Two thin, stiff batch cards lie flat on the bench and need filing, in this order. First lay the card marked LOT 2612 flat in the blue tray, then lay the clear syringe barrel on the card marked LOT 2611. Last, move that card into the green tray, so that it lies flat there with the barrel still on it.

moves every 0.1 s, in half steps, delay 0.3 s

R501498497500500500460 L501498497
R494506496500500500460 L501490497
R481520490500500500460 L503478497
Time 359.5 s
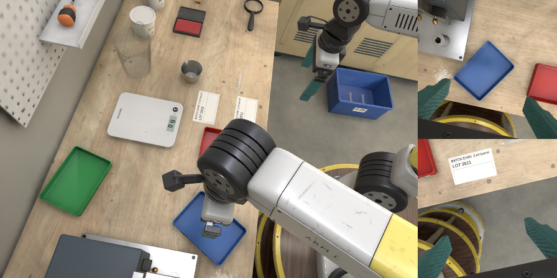C565 R586662374500600500518500598110e644569313 L516646281500600500518500598110e586571228

R466540483498500501500 L502462489
R449558477498500501460 L498448473
R436568473498500501460 L494452449
R431574468498500501460 L492466428
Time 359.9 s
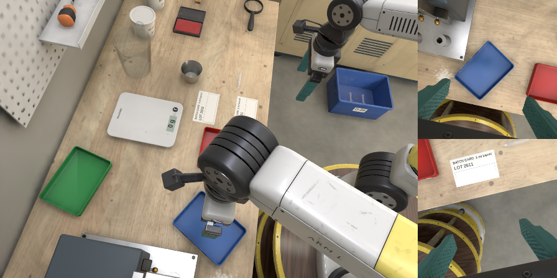C565 R583665373500600500518500598085e642568313 L516643280500600500518500598110e586571228

R431574468499500503466 L491478420
R431574468497500503500 L491482424
R431574468 L494486438
R429576471 L497490456
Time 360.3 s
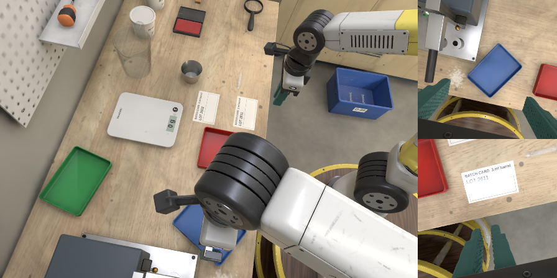C565 R568681367501600498518502598005e630569320 L514634268500600500518500598110e589570224

R436576473498498501500 L500494477
R444576476 L501498491
R461564482499500503500
R484548491
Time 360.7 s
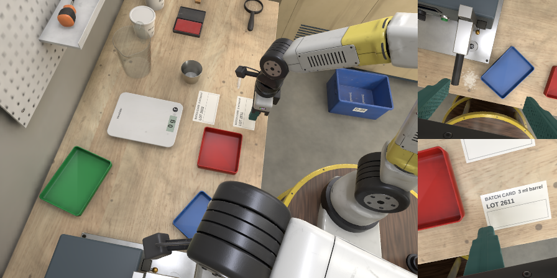C565 R553698360500600496518504598000e612572326 L512631257500600500518500598110e592570219

R499528498
R502510499
hold
hold
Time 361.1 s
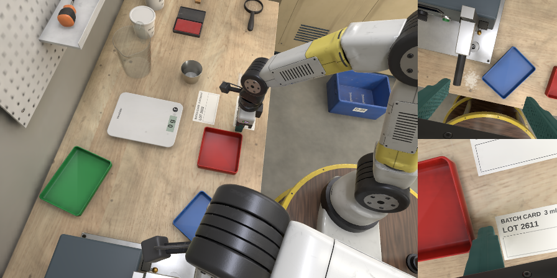C565 R546711357500600495517505598000e597577332 L512631256500600500518500598110e592570219

hold
hold
L503498497
R504496499
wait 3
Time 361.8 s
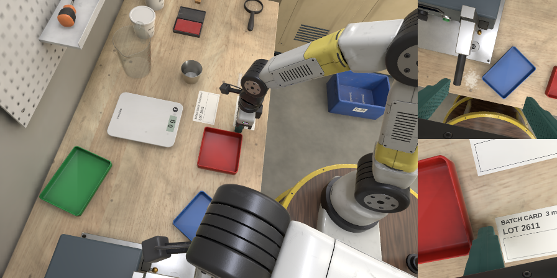C565 R546711357499600495517505598000e597577332 L512631256500600500518500598110e592570219

R501502497
R502506499
R502508499
R502510499
R501510497
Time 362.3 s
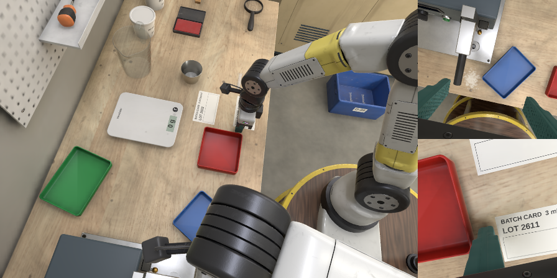C565 R546711357499600495517505598000e597577331 L512631256500600500518500598110e592570219

R501508497
R502508499
R502498499
hold
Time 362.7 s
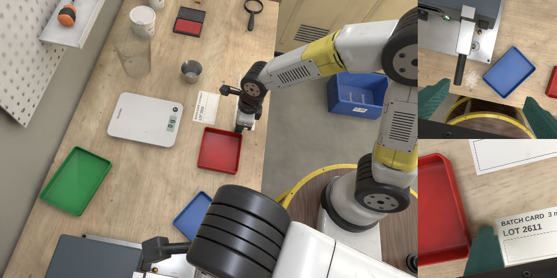C565 R546714357499600495517505598000e596578332 L512631256500600500518500598110e592570219

hold
hold
hold
hold
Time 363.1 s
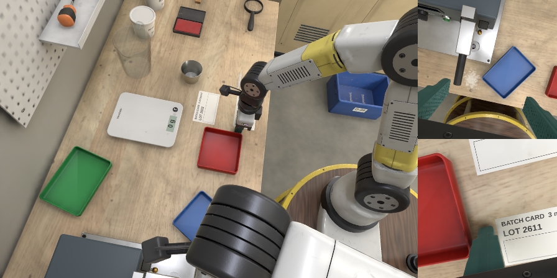C565 R546714357499600495517505598000e596578332 L512631256500600500518500598110e592570219

R502500499
R502502499
R503502503
R503502507
R504502511500502500500
R503502514500504500500
R503502518500508500500
R502502523500510500500
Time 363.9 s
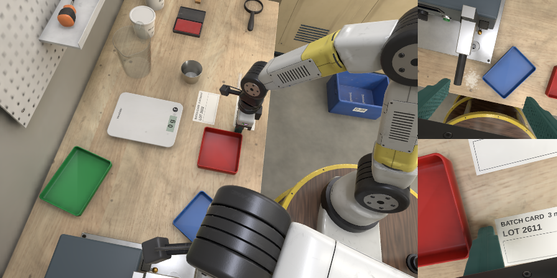C565 R546714358499600495517505598000e596578333 L512631256500600500518500598110e592570219

R503504526500512500500
R505504530500514500500
R507504536502516499500
R508504538502518499500
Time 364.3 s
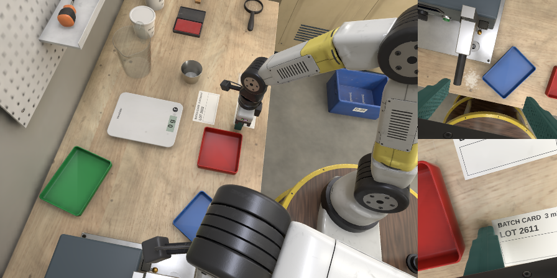C565 R546714362499600495522505597000e595579334 L512631256500600500518500598110e592570219

R509504535500518500500
R511504534500516500500
R511504534500516500500
R512504532500516500500
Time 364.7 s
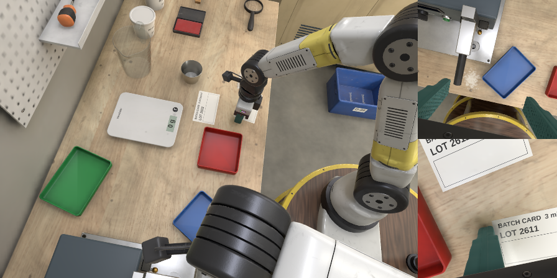C565 R547714370498600495535505594000e595580337 L512631256500600500518500598110e592570219

R513504534500518500500
R512504532500518500500
R514504531500516500500
R516504532502516499500
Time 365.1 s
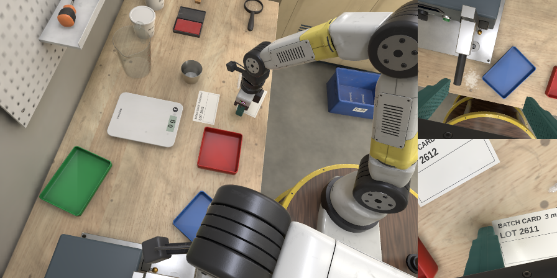C565 R548714376497600495544505590000e594581339 L512631256500600500518500598110e592570219

R518504530500516500500
R518504530500516500500
R518504532500516500500
R519502529500518500500
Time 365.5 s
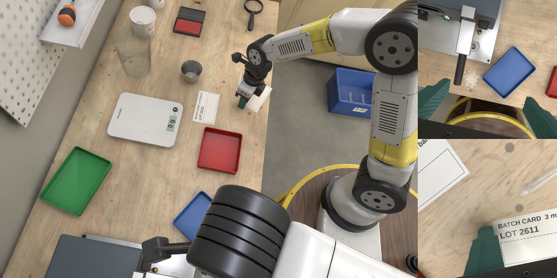C565 R551714383497600496555505583000e594582341 L512631256500600500518500598110e592570219

R521502528500518500500
R521502528500516500500
R520502525500514500500
R518502521500514500500
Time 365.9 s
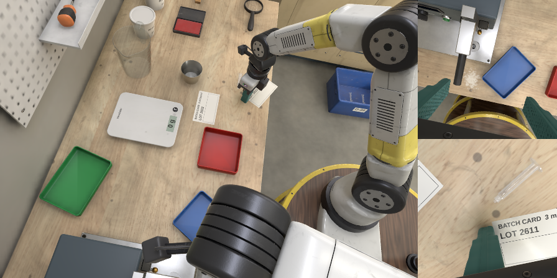C565 R554714391496600496566505575000e595584344 L512631256500600500518500598110e592570219

R513502512
hold
hold
R501484497
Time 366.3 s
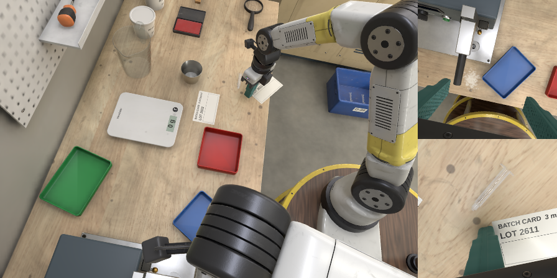C565 R558714395496600496573505568000e595584345 L512631256500600500518500598110e592570219

R496466495500502500500
R477456489500510500500
R458458484500520500500
R441474479500528500500
